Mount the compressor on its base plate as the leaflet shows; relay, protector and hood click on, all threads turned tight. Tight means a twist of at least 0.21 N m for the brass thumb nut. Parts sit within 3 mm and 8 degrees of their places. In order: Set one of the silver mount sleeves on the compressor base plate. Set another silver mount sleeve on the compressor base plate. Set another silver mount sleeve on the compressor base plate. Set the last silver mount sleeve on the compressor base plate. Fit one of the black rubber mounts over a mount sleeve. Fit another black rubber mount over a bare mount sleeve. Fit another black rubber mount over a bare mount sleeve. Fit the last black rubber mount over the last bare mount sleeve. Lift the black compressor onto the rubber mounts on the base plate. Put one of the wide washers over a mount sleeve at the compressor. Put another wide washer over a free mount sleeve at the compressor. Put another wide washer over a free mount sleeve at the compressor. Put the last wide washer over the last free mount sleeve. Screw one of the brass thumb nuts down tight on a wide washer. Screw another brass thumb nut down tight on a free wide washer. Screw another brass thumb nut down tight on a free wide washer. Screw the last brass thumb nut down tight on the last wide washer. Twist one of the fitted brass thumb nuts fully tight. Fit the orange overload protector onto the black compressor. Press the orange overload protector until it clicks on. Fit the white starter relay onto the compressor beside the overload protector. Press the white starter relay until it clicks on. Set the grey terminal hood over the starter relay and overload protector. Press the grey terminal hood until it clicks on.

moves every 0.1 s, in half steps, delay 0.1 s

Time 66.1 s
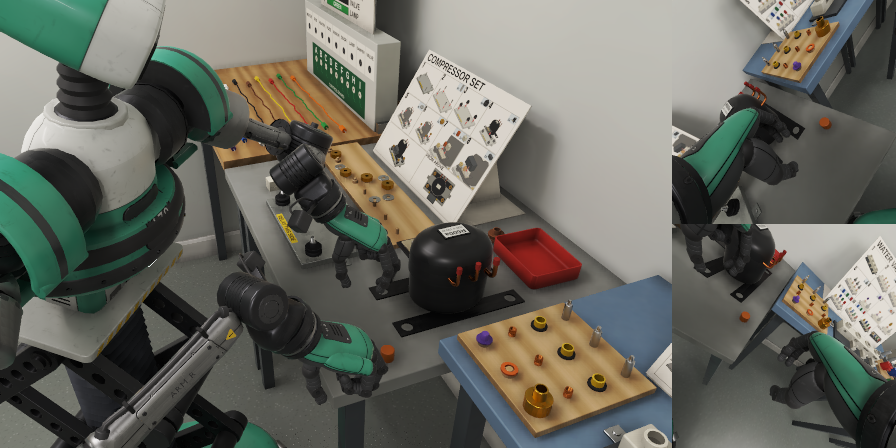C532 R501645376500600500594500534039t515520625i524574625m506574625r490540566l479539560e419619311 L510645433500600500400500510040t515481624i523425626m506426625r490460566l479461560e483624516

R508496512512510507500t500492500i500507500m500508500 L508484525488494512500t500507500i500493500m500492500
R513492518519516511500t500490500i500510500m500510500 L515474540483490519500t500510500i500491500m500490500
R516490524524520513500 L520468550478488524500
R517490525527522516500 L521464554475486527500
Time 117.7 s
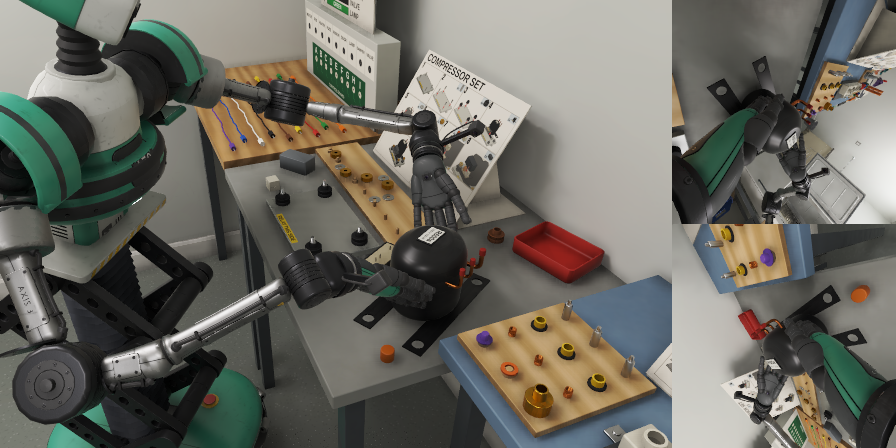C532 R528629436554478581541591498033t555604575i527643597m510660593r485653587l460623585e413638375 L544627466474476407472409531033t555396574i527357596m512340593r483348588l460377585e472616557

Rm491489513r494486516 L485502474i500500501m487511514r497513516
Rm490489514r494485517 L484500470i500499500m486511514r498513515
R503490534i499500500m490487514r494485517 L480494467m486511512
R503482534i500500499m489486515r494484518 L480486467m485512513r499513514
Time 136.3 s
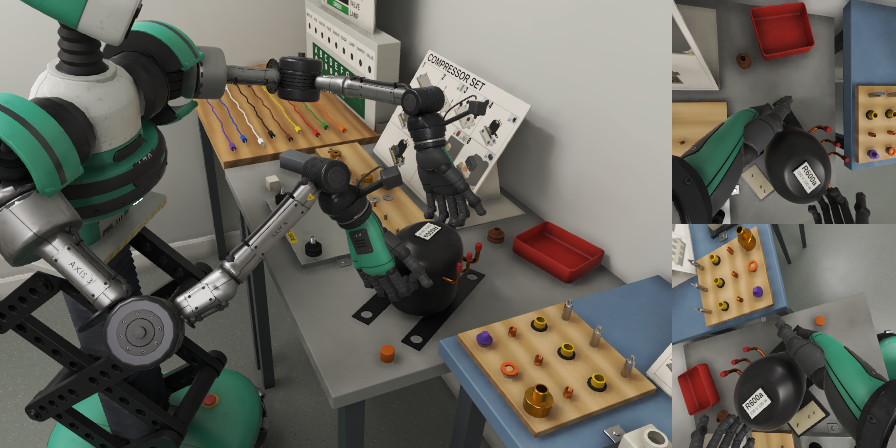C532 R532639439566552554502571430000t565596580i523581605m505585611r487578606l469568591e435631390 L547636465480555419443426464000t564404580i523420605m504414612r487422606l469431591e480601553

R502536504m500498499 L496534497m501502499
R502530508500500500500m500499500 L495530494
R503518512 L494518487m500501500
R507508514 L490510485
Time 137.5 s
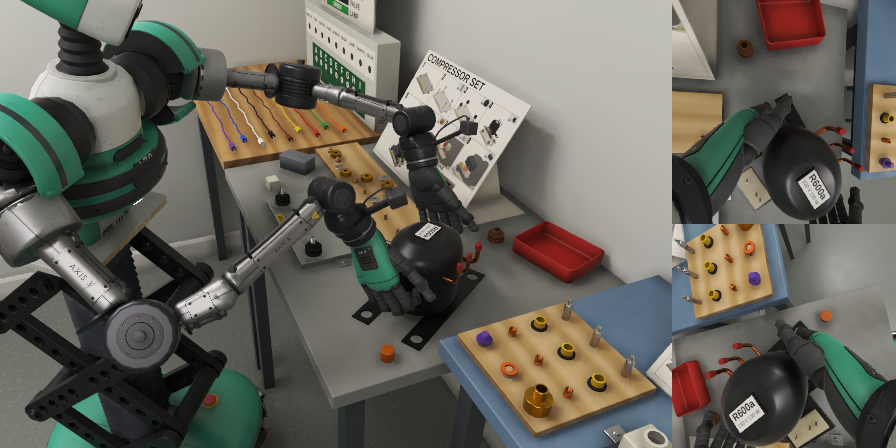C532 R533647442565552555503571430000t565596580i523583605m505588610r486581605l469568591e434634392 L545644463484555418444427461000t564404580i523416604m505411610r487420606l469431591e479604553

Ri500496500m500492502r501494501 Li500507501m500510502
Rm499491503 Li499507501m500511502r500504499
Ri499495500m499490503r501493502 Li499508501m500512502r501504499
R508488530m499489503 L480490467m500513502r501504499
R508478531m499489502r501493501 L479482466495506503500i499508500r501504499
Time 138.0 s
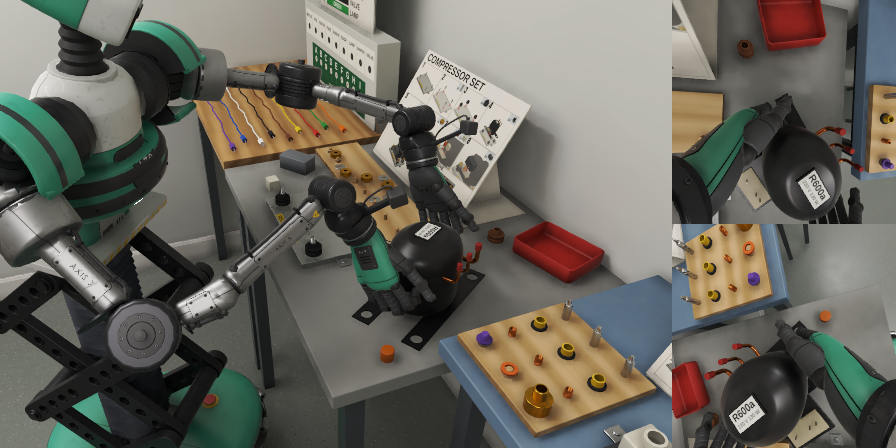C532 R533647442565553555502571429000t565596580i523582605m505588611r486581606l469568591e434634392 L545644463484555418444427461000t564404580i524417605m505412610r486420606l469431591e479604554

R509468533508496494500i499495499m499488501r501492500 L480472463i499509500m500514501
R509458533507496492500m500486500 L480460463494506501500m500515501r501506498e508486489
R510446535r502490499 L479448461i499511499m500517500e508482489
R509440533i500495499m501482498 L477438462i498512498m501520498r502510496
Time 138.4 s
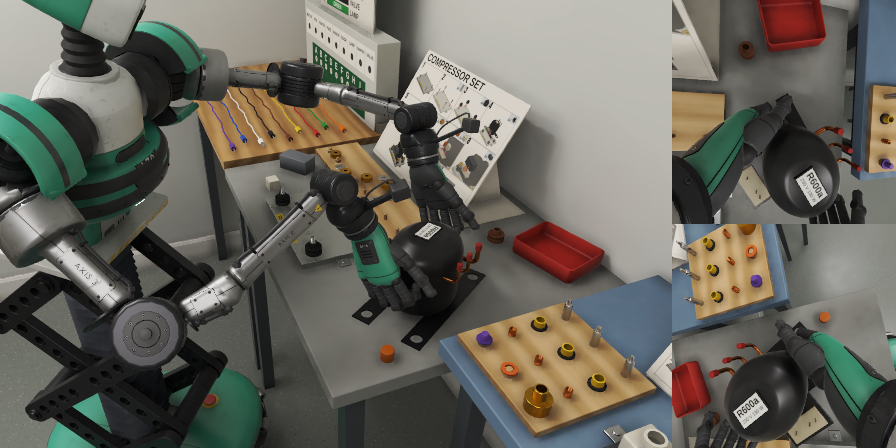C532 R533644442564554554501570429000t565596580i523581605m504591613r485582607l469568591e435633392 L545643463484557419445427460000t564404580i524415606m504408613r485415608l469431591e479603553

R507436532m501480497r503488498 L475432461i498514498m501523497r503513495
R505432533m501478496r504485497 L471430463i498514497m502525496r503515494
R501434535m502476494r504483496e522478509 L471438463493506499500i498514497m502526495r504516494
R501438535i499493500m502475494r504482495 L471444463m502527494r504517493
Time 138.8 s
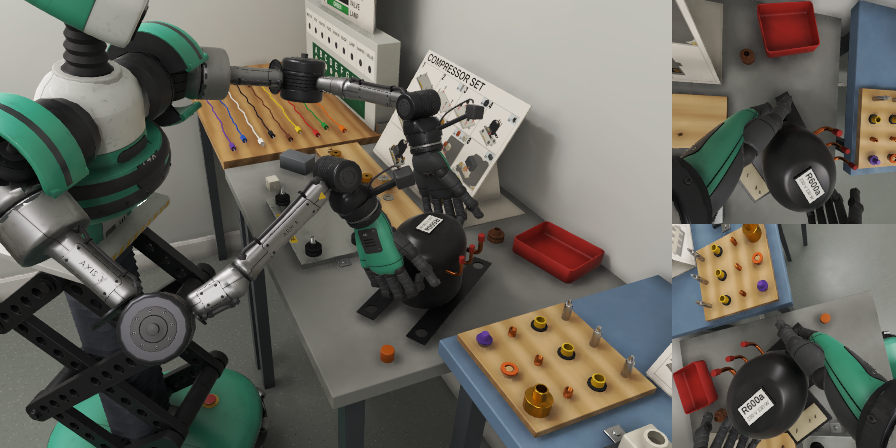C532 R534639442564554554500571430000t565596580i523582604m504593614r484586609l469568591e437631393 L546636462484557419445427460000t564404580i524417605m504407613r485414608l469431591e480600553

R502450532505494491500i499492500m501474493r504481494 L471456463i498513497m502527493r504518492
R492498502499500498500m501473492r504480494 L492498502499500498500i498511498m501527493r503518492
R490494503m501473491r504479493 Lm501526493r503517492
Ri500497501m501476490r504482492 L489494496i499503501r501506497
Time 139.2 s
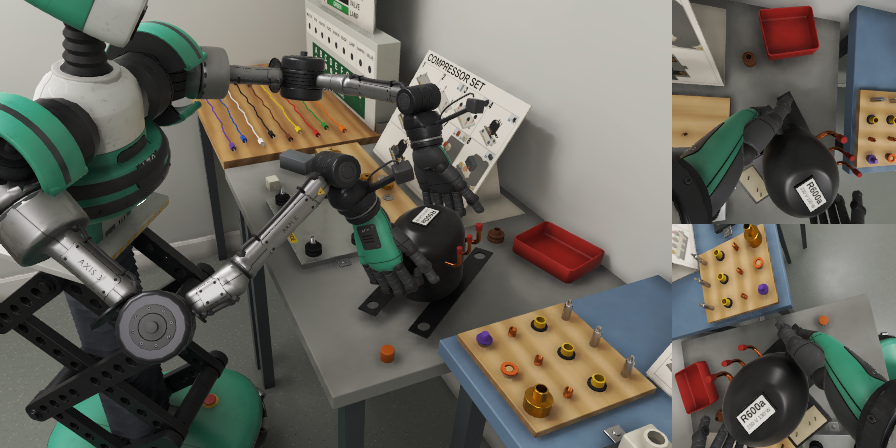C532 R533640441564555553499570429000t565596580i523576604m505584613r486579608l469568591e438630392 L546637464484558420445427458000t564404580i522429602m504415614r488430602l469431591e480599554

Ri500504501m501481490r503484491 Li500498502r499494502
R494464510502498495500i500505501m501482490r503484491 Li500496502m503527486r499492504
Rm501485492r501485491 Li501494502m502527485r499493504
R494468512i500502500m501487493r501486492 Li501494501r499494505
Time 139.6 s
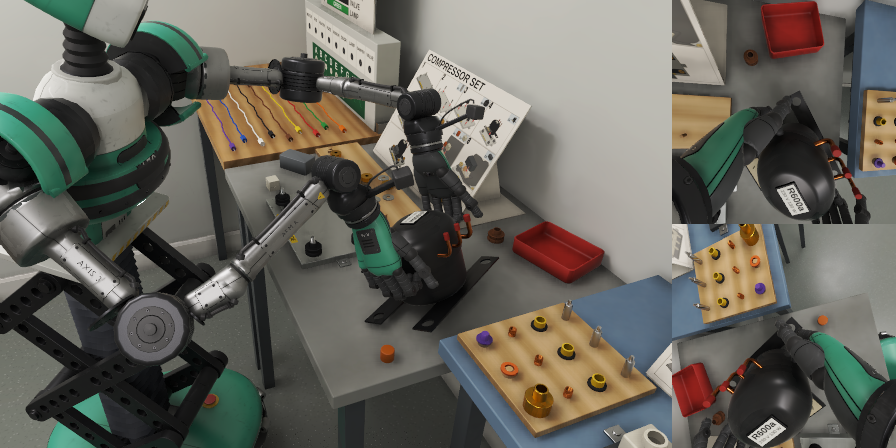C532 R533639440564555553499570429000t565596580i523579605m505578609r489577605l469568591e437631392 L546637464484558420446427459000t564404580i522426604m505411616r487425602l469431591e480600554

Rm500490495 Li501495501r499495505
Rm500494497r500489495 Lr499496504
Rm500503502r499492497
Rm499513506r499495498 Lm499518489r501503502
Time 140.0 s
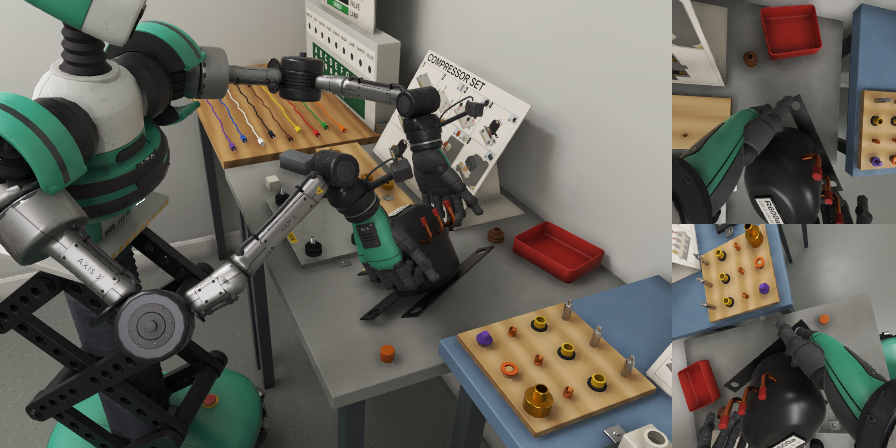C532 R534637442565553554501571429000t565596580i523580605m506568604r489569601l469568591e438630392 L546636464484557420445427459000t564404580i523420605m507421611r486416607l469431591e480600554

Rm499514506r499499501 Lm498514491r501506501
Rm499510503r499509505 Lm499498500r501507499l500502500
Rm500505501r499511505 Lm499484508r500508499l499504500
Rr499510504 Lm499481509r500510498
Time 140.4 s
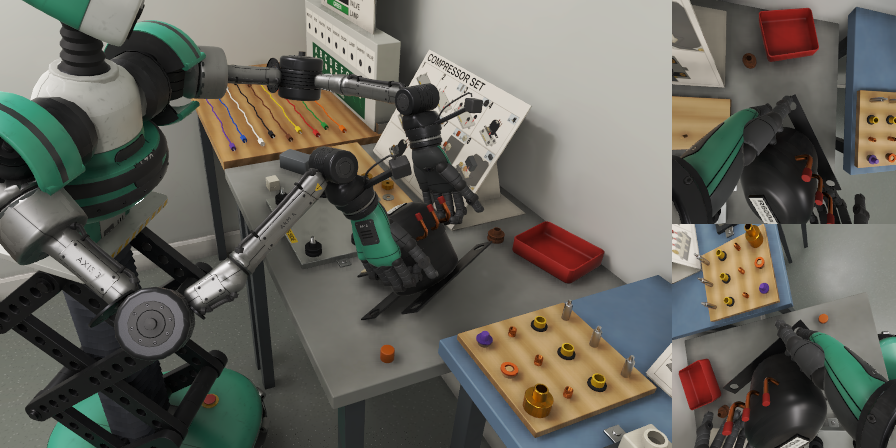C532 R533636442565554554500571429000t565596580i523580605m505583611r488570603l469568591e438629392 L546635464484557420443428460000t564404580i523420605m505433603r487413609l469429591e480600553

Rr499507502 Lm499485508r500512497l499504500
Rr499503501 Lm499489505r500513496l499503499
Lm499493503r499515495
Lm500498501r499516495
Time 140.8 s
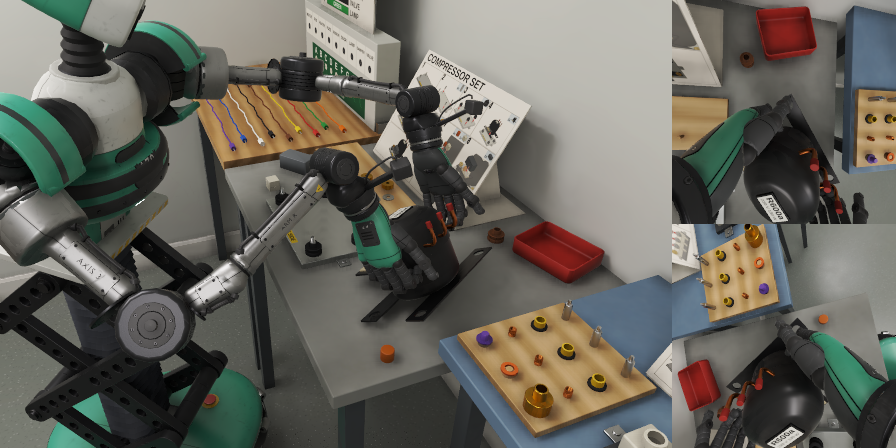C532 R533636442565554554500571429000t565596580i523580605m505584611r487580606l469568591e438630392 L546635463484557419443428461000t564404580i523420605m504413612r488412610l468432591e480600553

Rr500498500 Lm500503499r499518494
Rr500497500 Lm501504498r499519493l500499501
Rr500495499 Lm500503499r499520492
Rr500492499 Lm500503499r499521491l501498500
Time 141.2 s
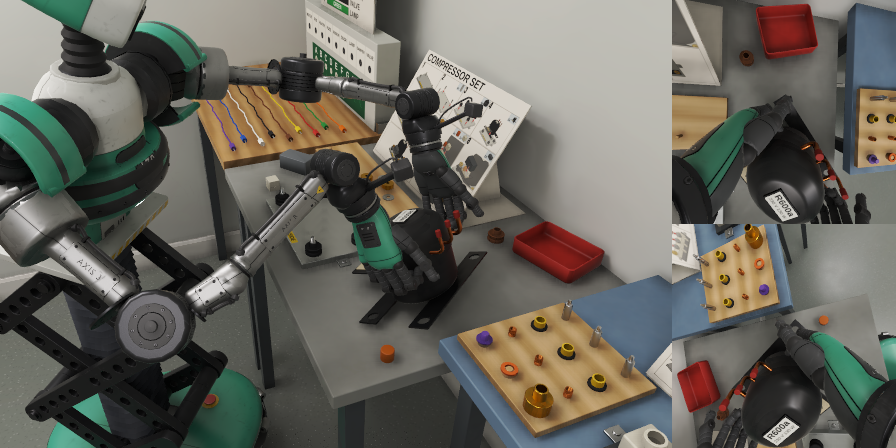C532 R534637441565554554500571429000t565596580i523580605m505584611r487585607l469568591e438630392 L546636463484557419444427460000t564404580i523420605m505414611r487413610l468433591e480600553

Rr500490498 Lr500522490
Rr500487497 Lm500503499r501523490
Rr501485496
Rr501489497 Lr504525489
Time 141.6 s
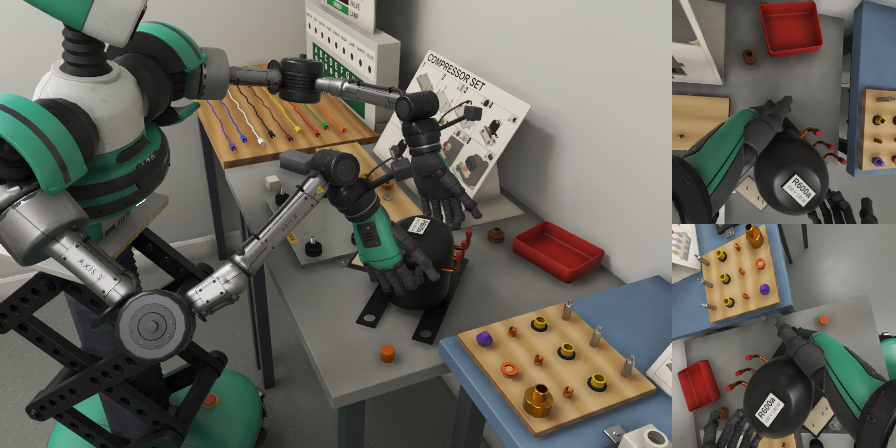C532 R533636441565554554500570429000t565596580i523580605m505585611r486580606l469568591e438630392 L546636464485556419444427460000t564404580i523420605m505416611r485422604l469431591e479601554

Lm500502501r501503499
R504506503 L500508496r500490505
R504510503r500504501 L497512495r500487506
R501512502m499499501r499507503 L495512494r500490504
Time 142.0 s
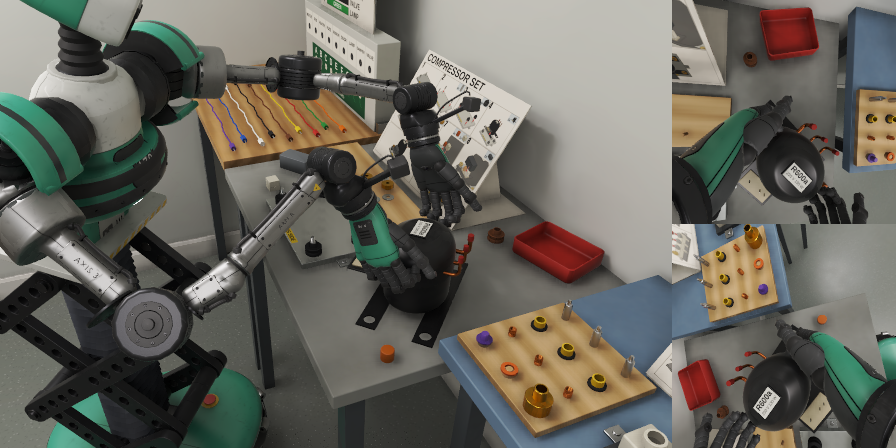C532 R533636442565554554500570429000t565596580i523580605m505585610r487570602l469568591e438629392 L545634464485557419444428459000t564404580i523420605m505419609r487429603l469431591e480600554

R500514500r499509504 L495514494m500497503r500495502
R502518499r499509504 L499520498r500496502
R500514496m500498501 L499522503m499495504r500496502
R497512495502498495500r500501500 L494524510496502502500r500496503
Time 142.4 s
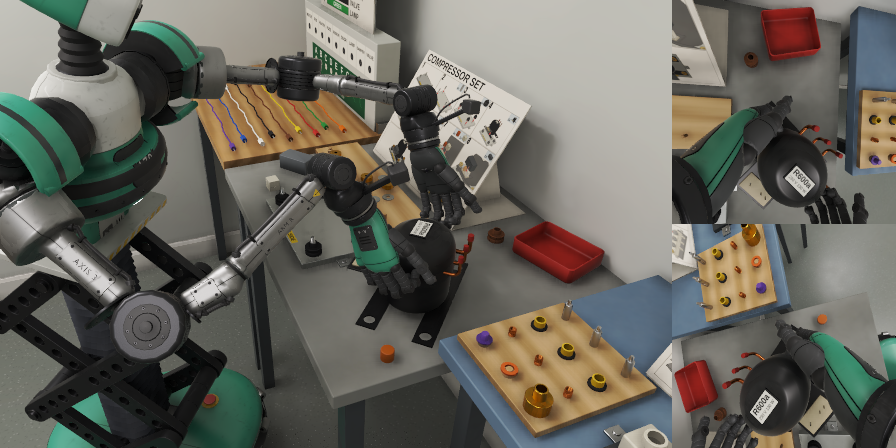C532 R533639441565554554500571429000t565596580i523580605m504585611r487580606l469568591e437631392 L545637464485558420444428459000t564404580i523420605m505417611r487422605l469431591e480600554

R496508495502494490500r500498499 L490518520493504499500m499498502
R495510498503494492500m500500499 L492518520493504499500m500499500r500500501
R497516499m500501499 L496518511m500501498r500501499
R501516502 L500516500r500502499
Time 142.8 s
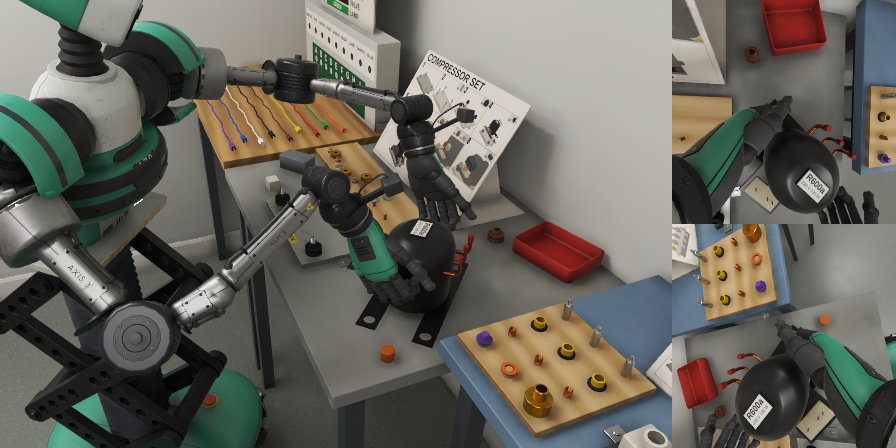C532 R532641441565550557506572430000t565596580i523580605m505583611r486579605l469568591e434633390 L544641467483555418443427463000t564404580i523420605m504414613r487420607l469431591e477603557

R504514503 L498514496m500502499
R502506504 L498506496
hold
hold
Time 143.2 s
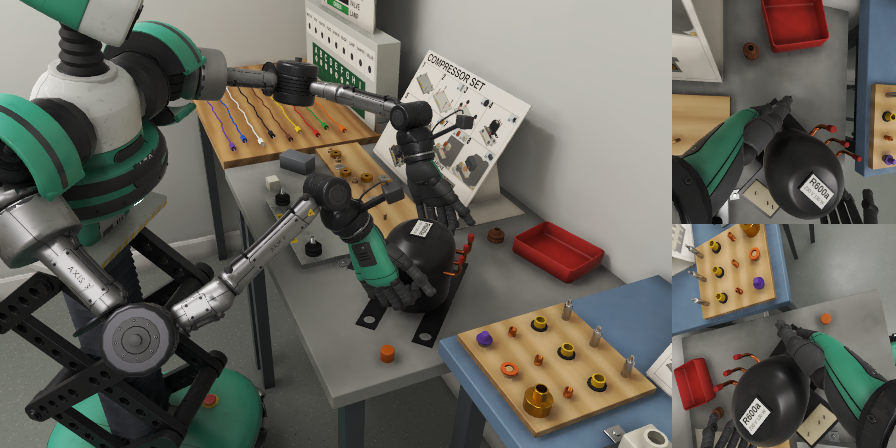C532 R532644441565550557506572430000t565596580i523580605m505584611r486579605l469568591e433634390 L544643467483555418443427463000t564404580i523420605m504416611r487422606l469431591e477604557

Rm500500501
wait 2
R496502495499504503500 L501500506
R491506491497508504500m500499500 L502504513501502502500
R491514491 L501512511
R496518495 L500518504501502502500
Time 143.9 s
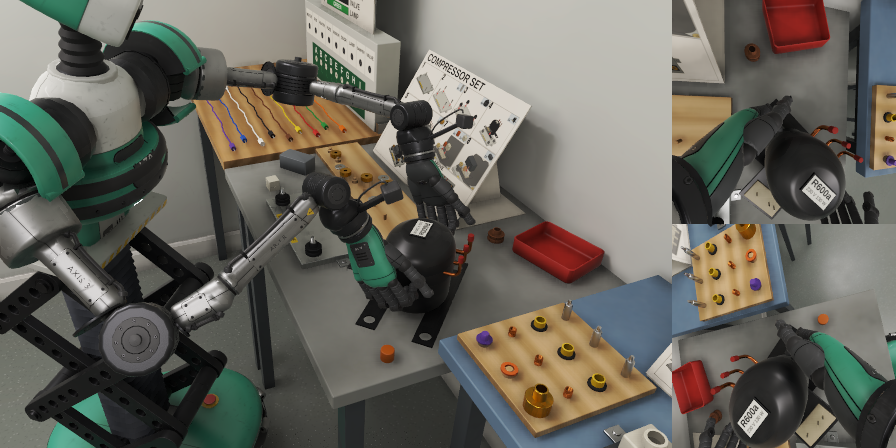C532 R531644440566552555503571430000t565596580i523580605m505584611r486579605l469568591e433634390 L544644468482555418443426463000t564404580i523420605m504416611r487422606l469431591e477604558

R501518502 L497518495
R504512509 L495512489
R507506514e510494506 L493504486
R508500516 L490500485
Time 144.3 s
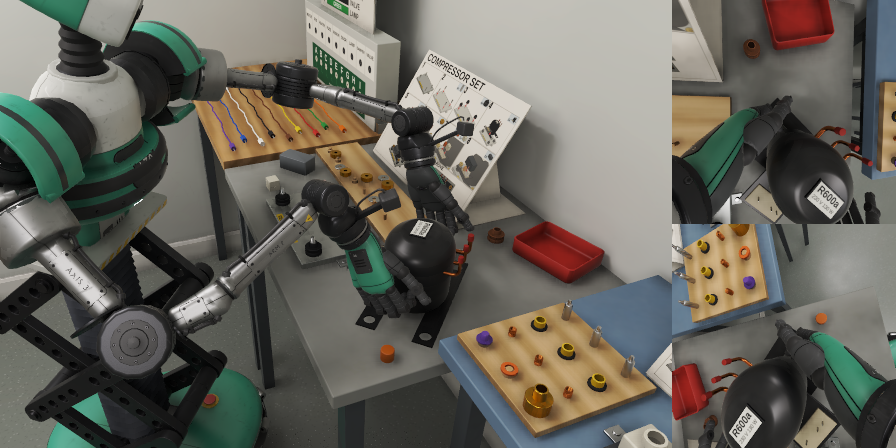C532 R531648440566552554502571429000t565596580i523580605m505584611r486579605l469568591e432635391 L544647467481555419443426463000t564404580i523420605m504416611r487422606l469431591e477605557

R505496515 L490496485
R502494514502500499500 L491496486498500501500
R502496514504500498500 L490496485496502502500
R503496516505500497500 L489496481495502503500i500501500
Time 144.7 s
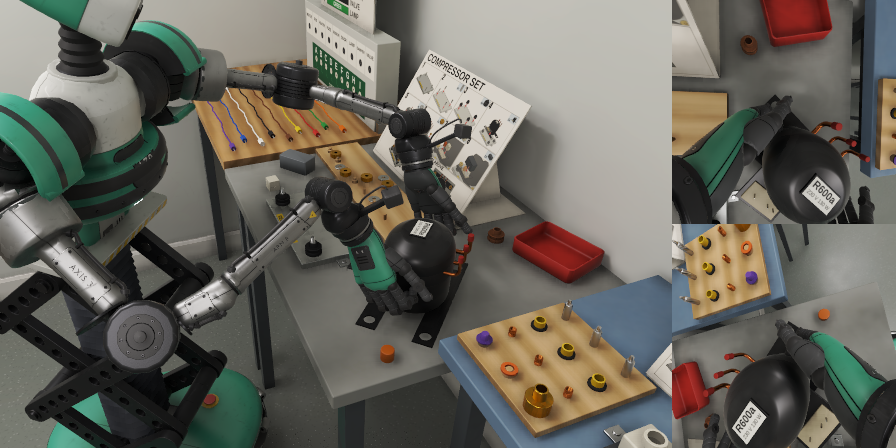C532 R532648442566552553502570429000t565596580i523580605m505587610r486579605l469568591e434634392 L543647465481555419443426463000t564404580i523419605m504414611r487422606l469431591e477605556

R503494521m500495501r500498501 L485496478m501503501
R504494522505498497500r500497501 L484496476i500502500m501504501
Rm500493501 L484496476495504503500i500504500m501506501
R503496521507498497500i501499500m499492501r500495501 Lm500507501
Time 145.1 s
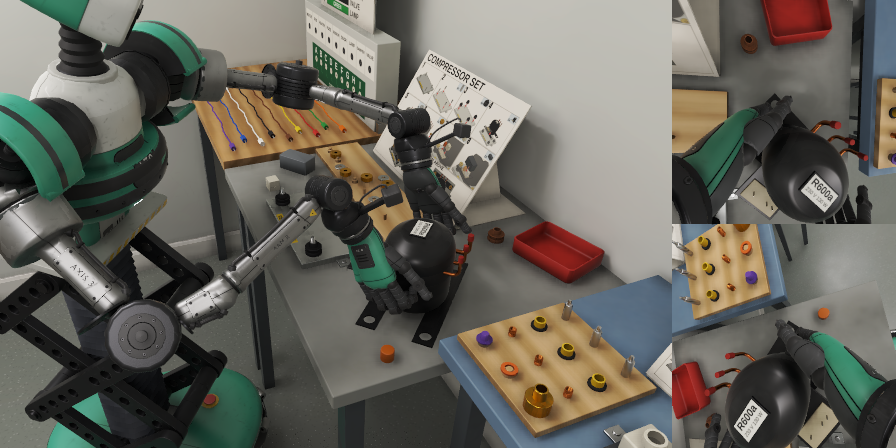C532 R532648443567552553501571429000t565596580i523581605m505589610r487581605l469568591e434635392 L542646465482555418444426463000t564404580i523417605m505412610r487421606l469431591e477605557

Rm499491501r501494501 Li500506500m500508502
Rm499490501 Lm500509502
R504494522m499489501r501493501 L486496476i500507500m500510502r500501499
R505484524m499489501 L485486474m500511502
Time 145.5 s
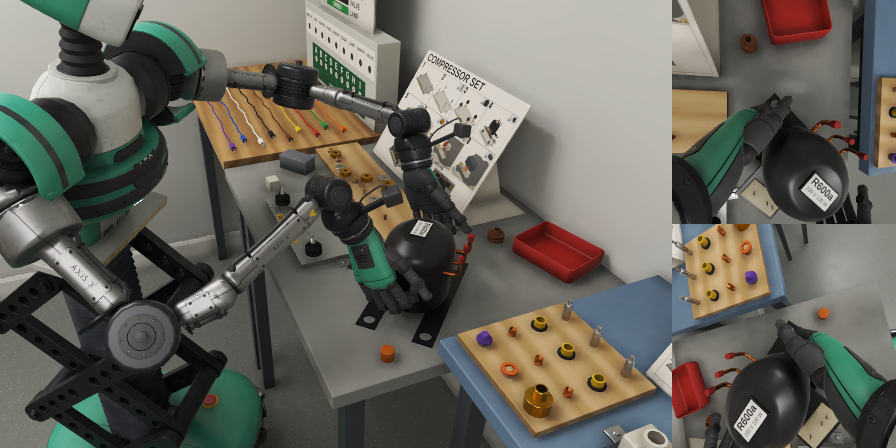C532 R532648443567552553501571429000t565596580i524580605m505588611r487581606l469568591e434635392 L542646465481555419444426463000t564404580i523417605m505411610r487421606l469431591e477605557

R506474526i499500500m499488500r500492500 L484476472i500508500m500512501
R506462526505498496500m499487500 L484468472496504500500
R507456528m500484498r501490499 L484464470i499508499m501515499r500500501e507486492
R504466527m500483498r502489498 L482468471i499508499m501517498
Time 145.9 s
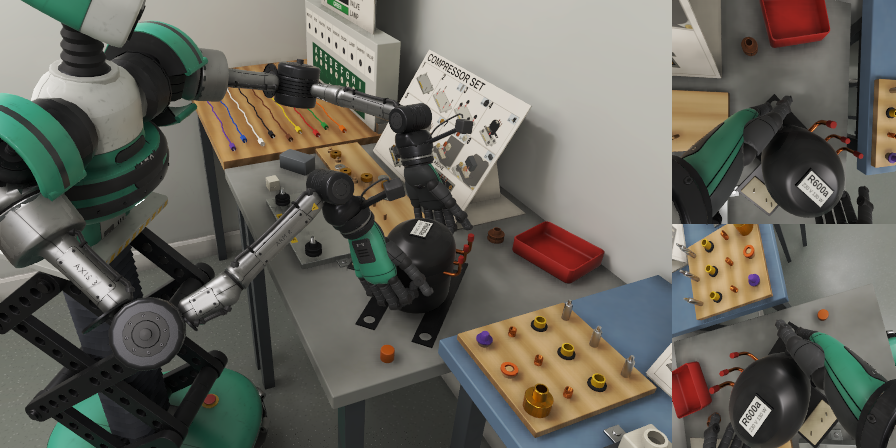C532 R532645443566554553500570428000t565596580i523580605m504590613r486583607l469568591e435634393 L542644465481556419444426462000t564404580i524418605m504409613r486419606l469431591e477605556

R504474527m500481497r502487498 Li499509499m501518497
Rm500480496r502486497 Lm501520497r502507498
Rm500479495r502485497 Lm501521496r502508497
R504474527m500478494r503484496 L482476471m500522495r503509497
R504464527m500478494r503483496 L482466471i499509500m500523495r503510496
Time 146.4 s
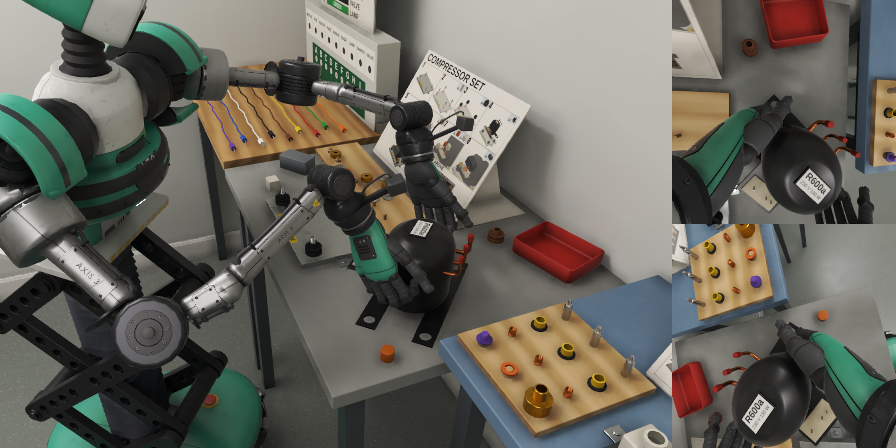C532 R533644443566554552500570428000t565596580i523580605m504590613r485583607l469568591e436633393 L542643465481556419444426462000t564404580i523419604m505409612r485417607l469431591e478603557

R503450530m501477493r503483496 L481452469495504498500m500523494r503511496
R502440528m501476493r503482496 L481442469m500524494r503512496
R500436529m501475492r503481495 L477440471m500525493r503513495
R487504502499500498500m500475492r503480494 L487504502500500500500i500507500m500525493r503514495
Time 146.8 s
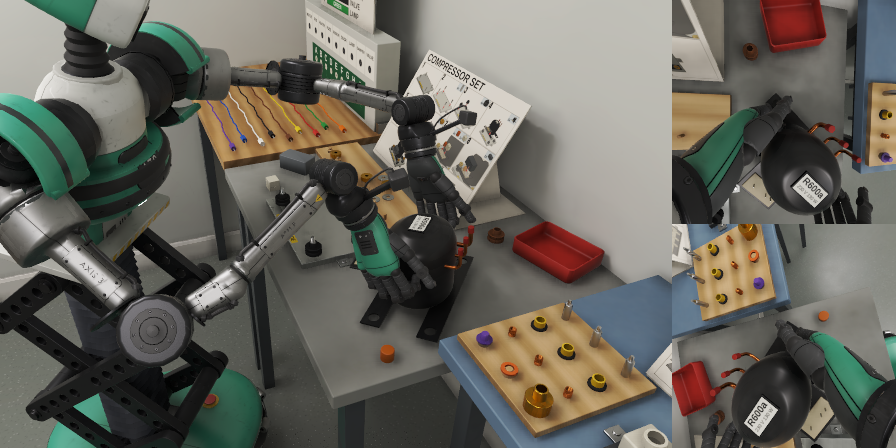C532 R533641443566554553500570429000t565596580i523580605m505590612r485584607l469568591e437632393 L543640465481556419444426461000t564404580i523421604m505411612r486416607l469431591e478602557

Rm500474491r503479493 L487516502500500500500m500524493r503515494
Rm499479492r503483493 Li501500501m500520493
R499476512m500486493 Li501494501r499497501
Rm500486493r501490495 Li500493501m501521490r498492504
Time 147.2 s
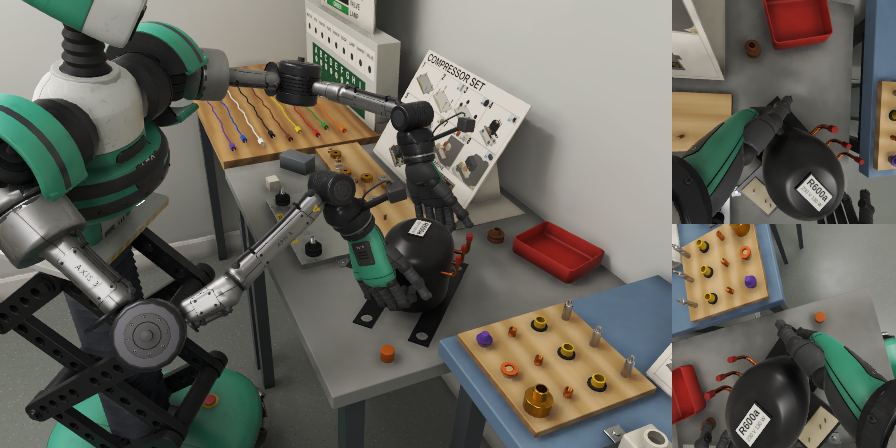C532 R532647441565556552498569428000t565596580i523580605m504579611r488573605l469568591e435634393 L543644466481557420445426460000t564404580i523426604m504416613r489431602l469431591e478603557

Rm501487493r501491496 Lm501520490r498492504
Rm501488494r501492496
Rm501488494r501493496 Lm501520489
Rm501488494r501493496
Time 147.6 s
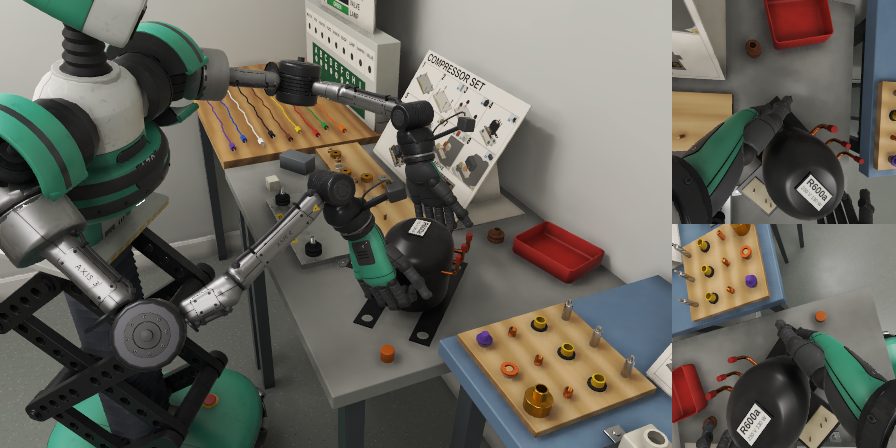C532 R532646442565555552499570428000t565596580i523580605m504580611r487574605l469568591e435634393 L543644466481557420445426460000t564404580i523420605m504415613r487422606l469431591e478603557

R500468518m501488494r501493497 L485476483m502521489
R504468527m501489495r501493497 L480476472m502520489
R505468529r501493497 L479474470
Lm502522490
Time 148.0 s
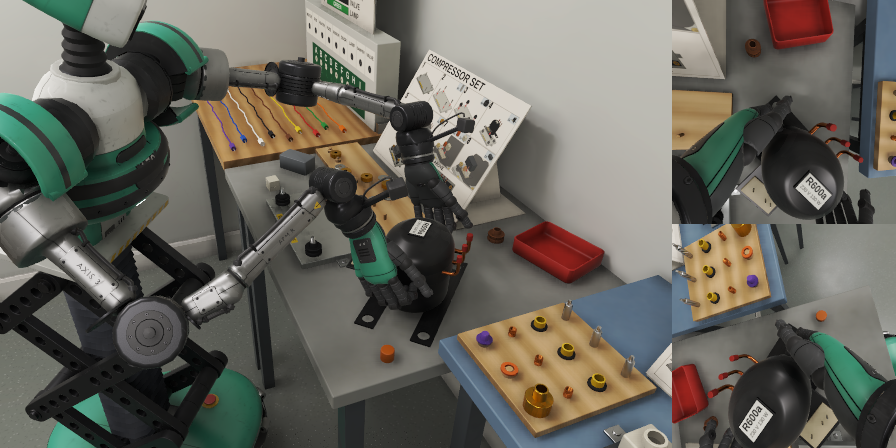C532 R532646442565556551498569428000t565596580i523580605m504585610r487578605l469568591e435634394 L542644465482558420445427459000t564404580i523420605m504413611r487420605l469431591e478603556

Rr501490498
Lm502524490r500503501
Lm502525490
R500466529506496490500m501484496 L479476470489506496500r500504501
R499458534513494485500m502483496 L475476466487508495500m501526490
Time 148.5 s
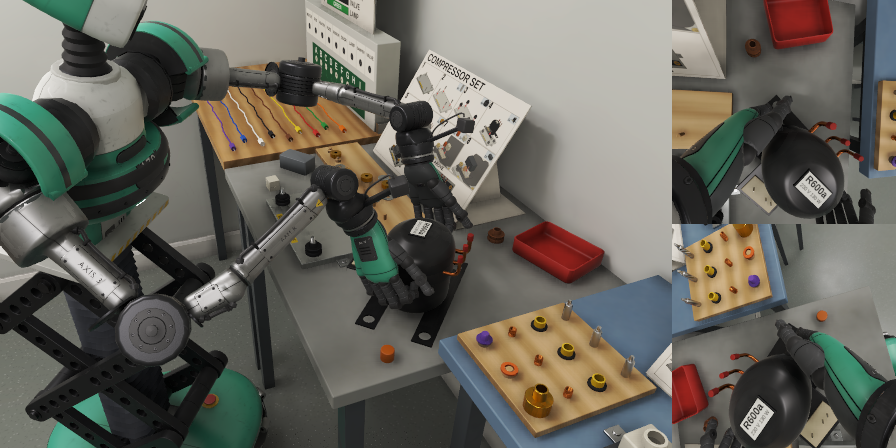C532 R533645443565556551498569427000t565596580i523580605m504586610r487580605l469568591e436633394 L542644465482558421445427459000t564404580i523419605m505412611r487420605l469431591e478603556

R499458536513494485500r501488498 L474476464487508495500i500501500r501505501
R501462535m502479496r500485498
Rm501477495r500483497
Rm501476495r500482497 Li500501500r501505502
Rm502474494r501481496 L474474464
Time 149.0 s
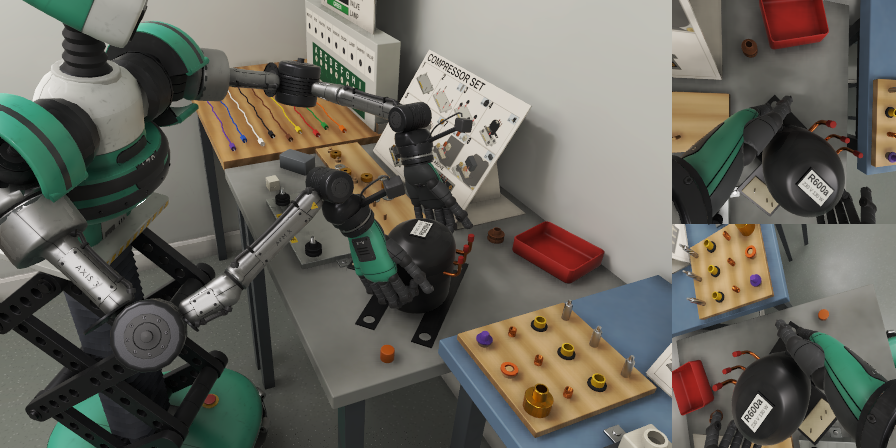C532 R532644443566553554501571429000t565596580i523581605m504591611r487584606l469568591e435634393 L542644465481556420443427462000t564404580i523419605m505412611r487420605l469431591e477604557

R504454536506498490500m502473494r501480496e503510547 L473464462r500506502e498516483
R504436536i501499499m502473493r501480495e488518595 L473446462e490530469
R503422534m502472493r501478495e479508628 L473432462i500502500r501507502e484532457
R488500503499500498500m501472492r502477494e497486484 L490502503499500498500e498488501
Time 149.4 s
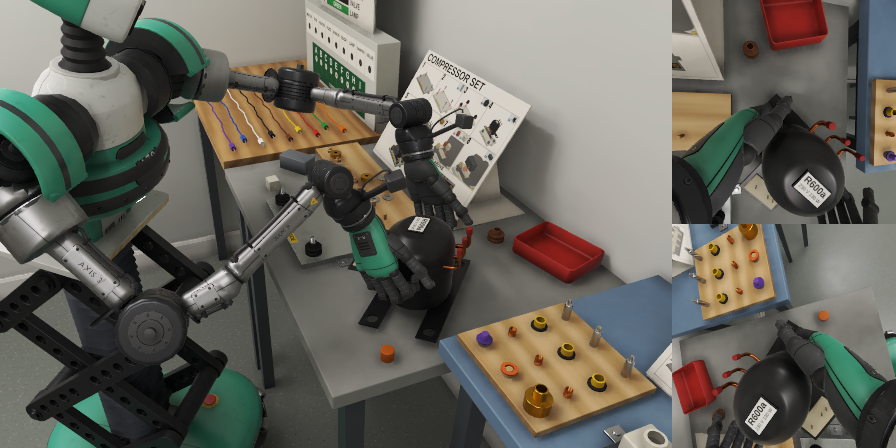C532 R533640443566553554501570429000t565596580i523580605m505590611r485584607l469568591e433637400 L542641465481557420443427462000t564404580i523419604m505411611r485418606l469431591e476607556

Ri500501500r503477493e517494434 Lr502510500e511488519
R495522503m499480494r502481493 Lr502507500
Rr501492496 Li500499500m500512495r500498499
Rm500490496r501494497 Lm500512496r499495499
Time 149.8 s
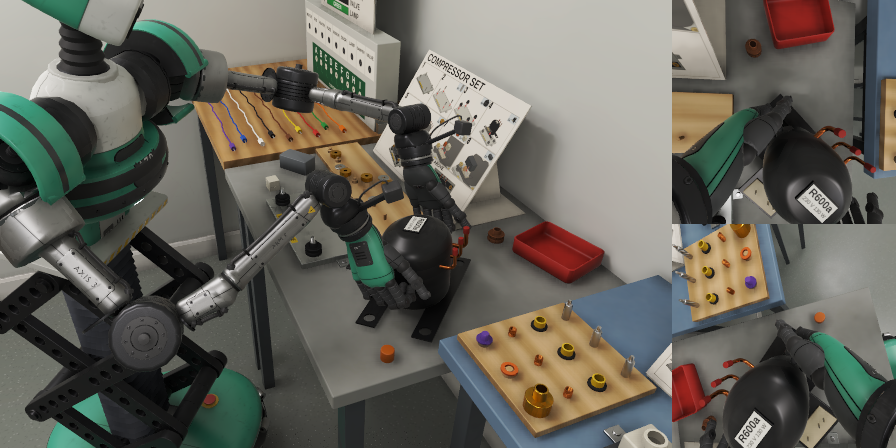C532 R532647441565555552499569428000t565596580i524580604m505576610r487569604l469568591e432637397 L543646467481558421444427460000t564404580i523421605m506422609r488427607l469431591e476607556

Rm501490495r501495497 Lm500514495r499495499
Rm501490494r501496497 Lm500514495
Rm501489494r501495497
Rm501488494r501494496 Lm500516494
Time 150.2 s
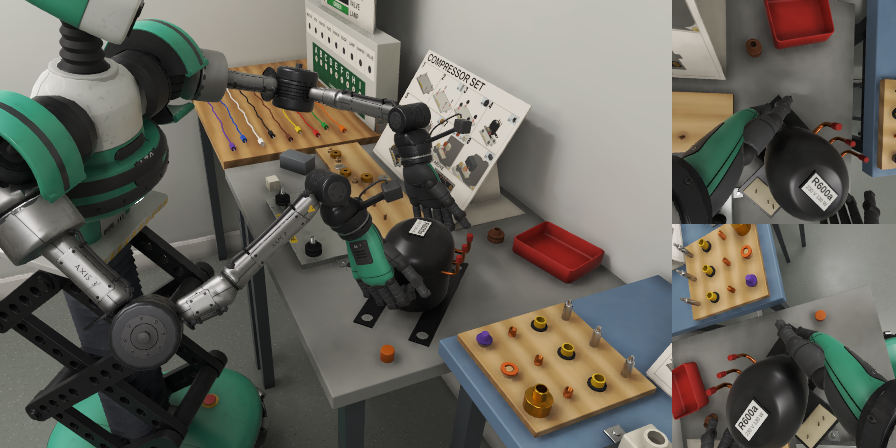C532 R531646442566554553500570429000t565596580i524581604m505582612r487576606l469568591e432637397 L542645467481557420444427461000t564404580i523420605m506417611r487422606l469431591e476607556

Rr501494497
Rr501494497
Rm501487493 Lm500515494
R497472504r501494497 L493480495
R494474501 L495482498
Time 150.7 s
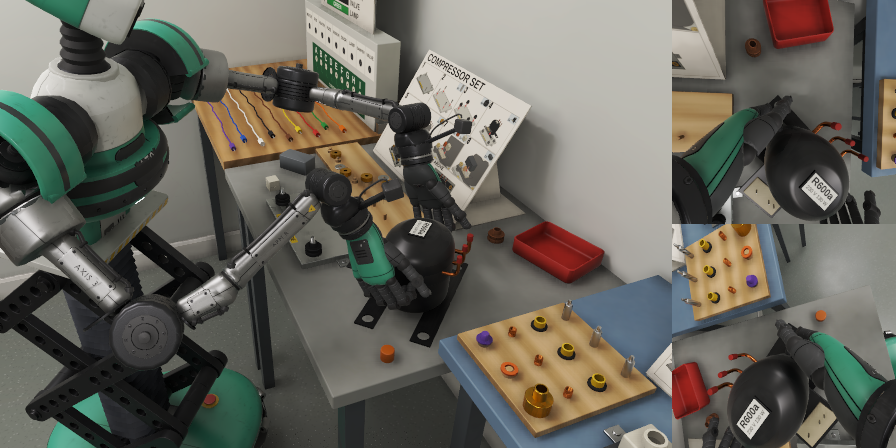C532 R531645442566554553500570429000t565596580i524581604m505584612r487577606l469568591e432637397 L542645467481557420444427461000t564404580i523420605m505417611r487422606l469431591e476607556

R493478499 L496486502m501514493
R492484497r501494497 L495492504
Lm501512494
Rr501496498 L495488503m501510494
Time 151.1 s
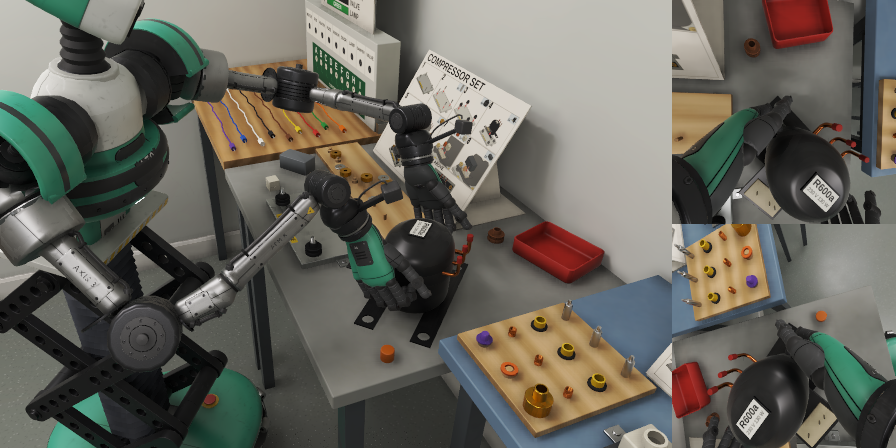C532 R531646442566553554501571429000t565596580i524581604m505583611r487576605l469568591e431638397 L542646467481557420444427462000t564404580i523420605m505420611r487422606l469431591e476607556

Rm500494498r499503502 Lm500509495
Rm500499499r499506503
R498500501m500502500 Lm500509495
R497496495501500502500m499504502 L503488501499502498500m500508496
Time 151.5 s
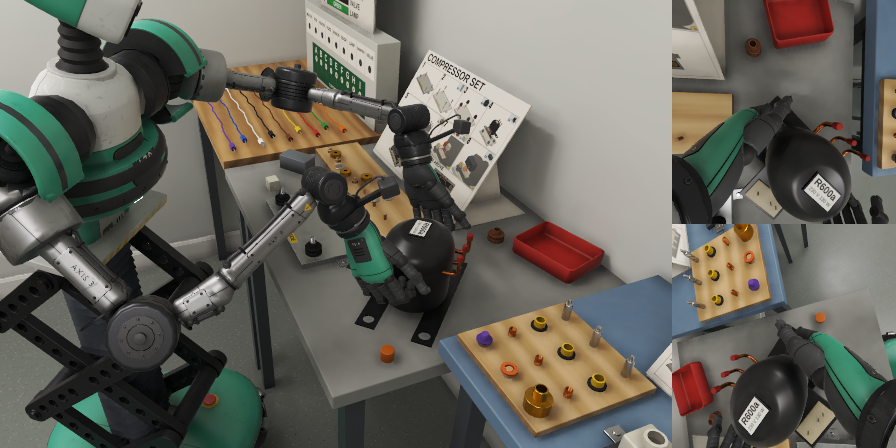C532 R531644441567552553502570429000t565596580i524581604m506572605r487575605l469568591e432637397 L542646467481557420443427462000t564404580i523420605m505420610r487422606l469431591e476607557

R496490487m499506503r500501500 L506488504497502499500m500507496
R494494483m499508505 L508490503
R494506487502500499500m499507504 L504500503500500500500m500501500
R497516495m500505503 L501504502m500492504
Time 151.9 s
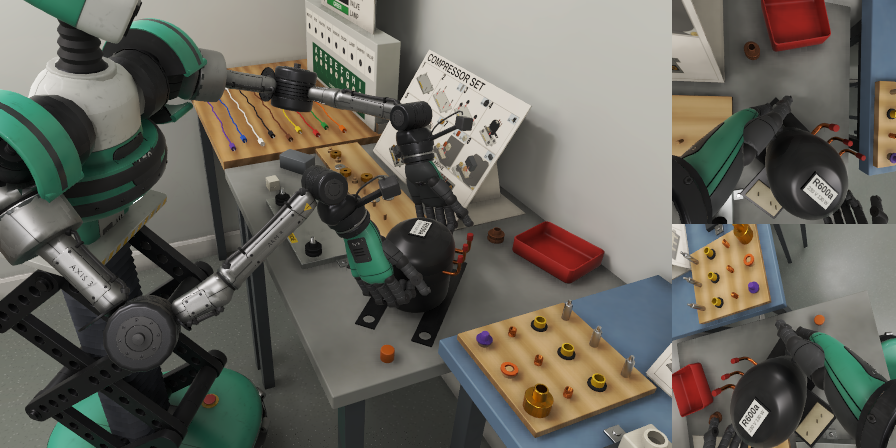C532 R530643440566553554501571429000t565596580i524581604m505579608r487578606l469568591e432637396 L543644468481555419443427463000t564404580i523420605m505426606r487422606l469431591e476607556

R501520502500500500500 L498502501m500491504
R503516507 L497500499m500492503
R503510512 L498500496
R503504510 L498500496
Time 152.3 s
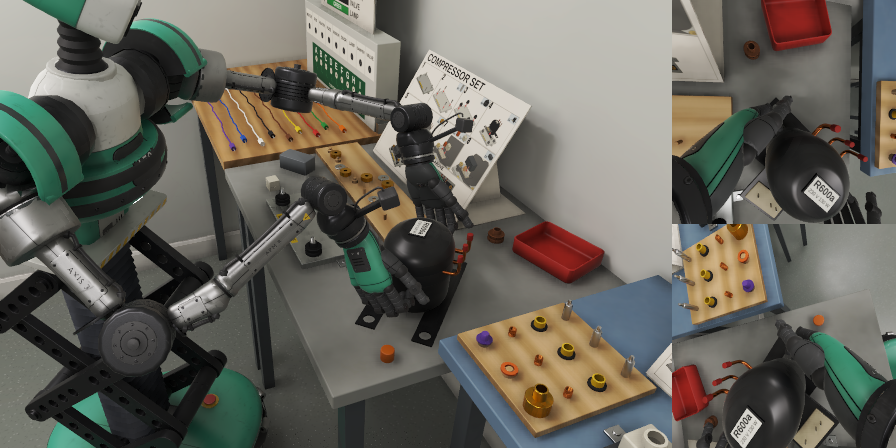C532 R530647439566552554501571429000t565596580i524581604m505583611r487578606l469568591e430639396 L543645468481555419443427463000t564404580i523420605m505418610r487422606l469431591e476608556

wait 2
R500498500
hold
R503496505 L496502497
R508496512500498500500 L493506495498498501500
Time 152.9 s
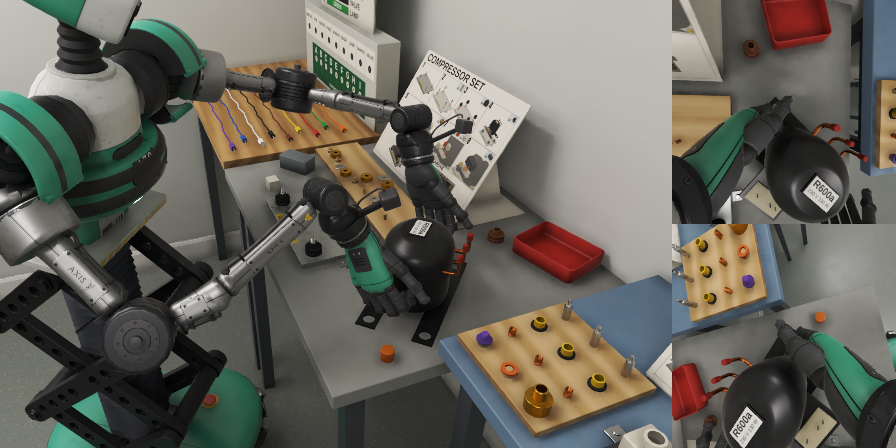C532 R531648441566552554501571429000t565596580i524581604m505583611r487578606l469568591e430639397 L543645467481555419443427463000t564404580i523420605m505416611r487422606l469431591e476608556

R508494516502498499500 L491504491
R505494515 L492500488
R502494514 L490496485498500501500
R502494514503498496500 L488496484496502502500m500502501
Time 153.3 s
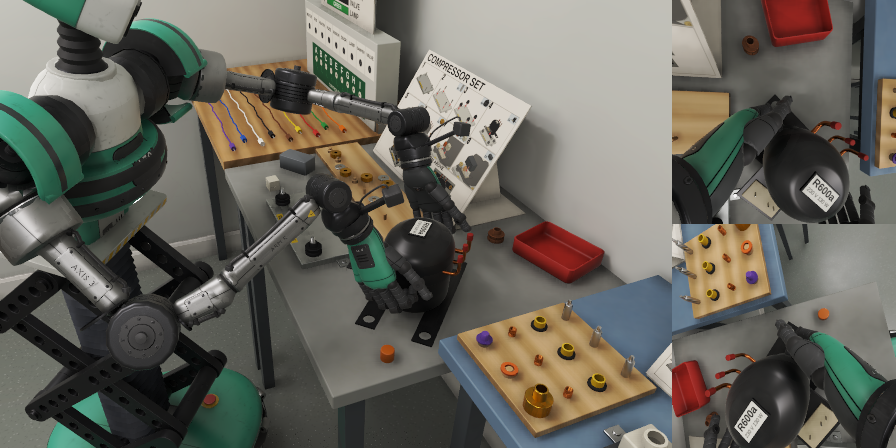C532 R532647443566552554502571430000t565596580i524581604m505586610r487579606l469568591e432638398 L542646466482555419443426463000t564404580i523420605m505415610r487422606l469431591e476608556

R503494516505498496500 L486496480495502503500
R504494518m499495501 L485496478m500504501
R505494520505500497500r500497501 L485496478i500503501m500506502
R504496518m499493502r500495501 L487496477495504503500m500507502
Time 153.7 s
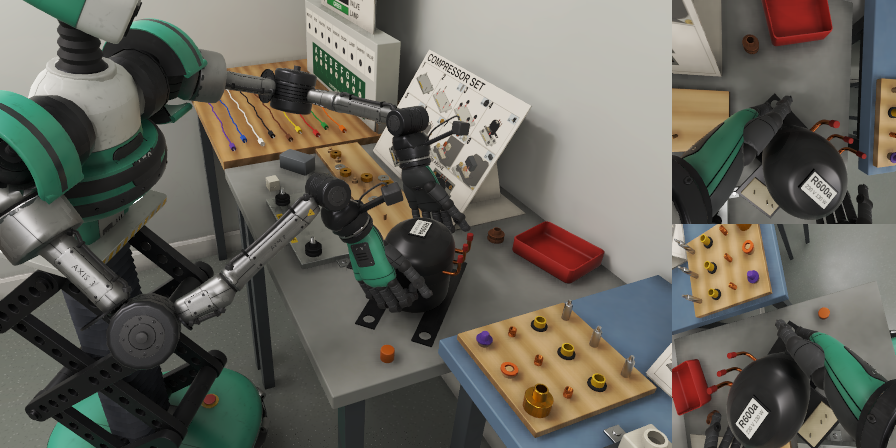C532 R532647443566552554502571430000t565596580i524581604m505588610r487581605l469568591e432638399 L542646466482555418444426463000t564404580i523417604m505411610r487422606l469431591e476608556

Rm500492502 Li500505501m500509502
Rm500491501r500494500 L487498477i500506501
Rm500490501r500493500 Lm500511501
R505488520m499489501r500493500 L486490476i500507500m500511501
R506478522m499489501r500493500 L485480474m500512501
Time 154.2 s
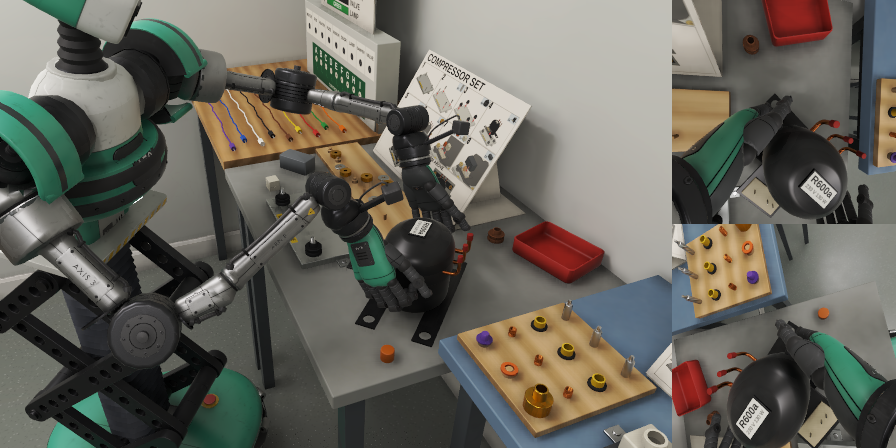C532 R532647443566552554502571429000t565596580i524581604m505588611r487581606l469568591e432638399 L542646466482555418444426463000t564404580i523417605m505412611r487422606l469431591e476608556

R505468524505498496500m500488501r501492500 L484472472496504500500i500507499
R503462525m500486499e516488506 L482466471i499508499m500515499
R500460527m500484498r501490499 L478464473496504500500m500516498
R494458529m500482497r502488498 L473460475m500518497r501505499
